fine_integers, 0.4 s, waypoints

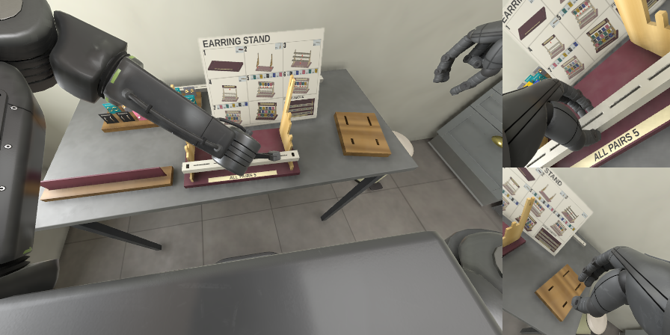R 362 -399 1098, 0 0 -100, 100 1 0, 22, tips 13 22 104, 19 56 105, 6 57 105, -8 34 56, -18 32 50. L 413 -23 852, 0 -1 -100, -100 -5 0, 21, tips 12 -21 104, 21 -54 105, 6 -55 105, -8 -33 49, -17 -32 45. Base. Camera 120 -12 1299, 51 -7 -86, -14 -99 0
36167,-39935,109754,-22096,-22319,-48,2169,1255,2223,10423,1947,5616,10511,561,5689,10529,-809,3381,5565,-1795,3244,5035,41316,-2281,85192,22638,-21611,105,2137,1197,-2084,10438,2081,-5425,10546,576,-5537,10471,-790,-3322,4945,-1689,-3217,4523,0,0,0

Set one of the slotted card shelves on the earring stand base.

36166,-39903,109779,-22093,-22325,-98,2132,1179,2168,10432,1907,5603,10494,467,5633,10500,-787,3385,5477,-1739,3181,4881,41300,-2260,84832,22544,-21708,131,683,1661,-5285,9119,1764,-3693,9860,438,-4164,9879,-801,-3331,4908,-1734,-3318,4479,40,23,0
